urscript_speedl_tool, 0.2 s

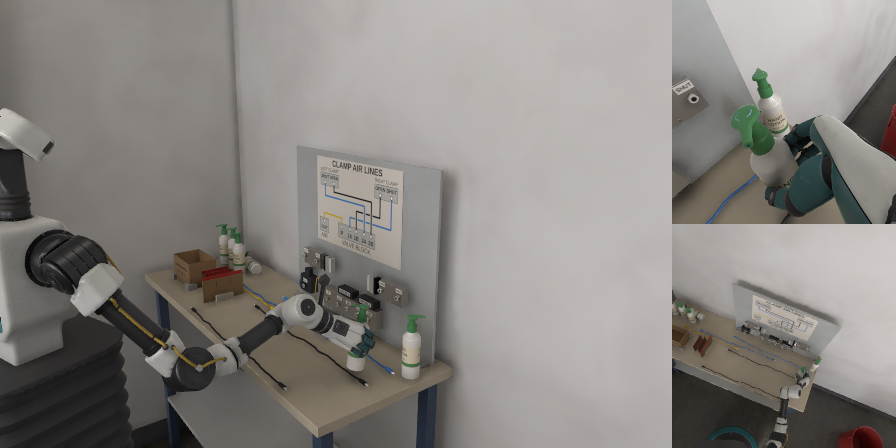R 61 691 1371, 28 68 68, 89 8 -44, 43, tips 15 17 124, 22 75 125, 4 75 125, -12 70 122, -27 72 109. Base. Camera 809, 0 26 97, 100 0 0

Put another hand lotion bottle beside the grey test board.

speedl(in_tool([-0.001, 0.210, -0.045, -0.51, 0.25, 0.22]), a=5)
rq_move(179)
set_thumb([0.000, 0.000, 0.000])
set_index([0.000, 0.000, 0.000])
set_middle([0.000, 0.000, 0.000])
set_ring([0.000, 0.000, 0.000])
set_little([0.000, 0.000, 0.000])
set_base([0.000, 0.000, 0.00])
